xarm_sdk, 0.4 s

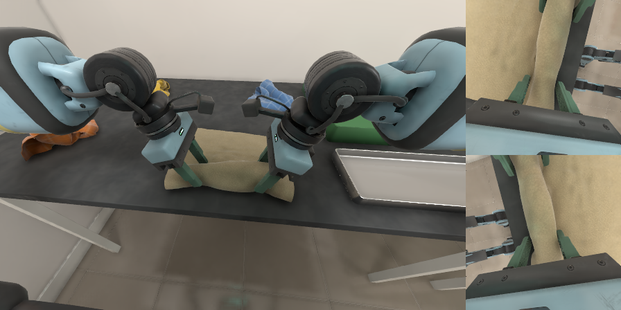R 463 -32 38, 0 33 -94, 100 0 0, 52. L 464 106 38, 1 -35 -94, -100 0 -1, 52. Base. Head 6 46. Camera 252 8 315, 69 7 -72, 10 -100 0
right.set_servo_cartesian([462.9, -32.4, 37.8, 179.9, -19.4, 90.1])
right.set_gripper_position(402)
left.set_servo_cartesian([463.8, 106.3, 38.4, -179.7, -20.2, -89.9])
left.set_gripper_position(404)
base.move(0.0, 0.0, 0.0)
head.move(5.7, 45.9)

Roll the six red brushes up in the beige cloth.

right.set_servo_cartesian([463.6, -46.6, 76.9, 180.0, -18.0, 90.0])
left.set_servo_cartesian([464.8, 120.3, 77.7, -179.8, -18.5, -89.9])
base.move(-0.1, 0.0, 0.0)
